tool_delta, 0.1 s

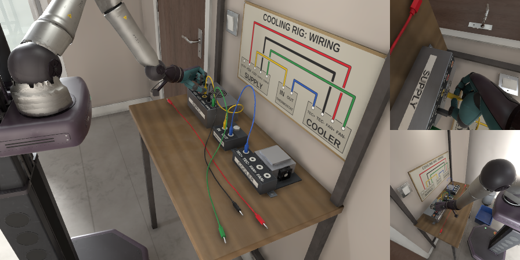R 53 543 1038, 85 50 -18, 21 0 98, 0, tips 18 35 106, 19 56 108, 6 45 63, -10 43 56, -22 42 51. Base. Camera 660, 0 58 81, 100 0 0

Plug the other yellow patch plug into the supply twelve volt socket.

R511498502500500500499t503517491i503483489m500500500r500500500l500500500 B500500500
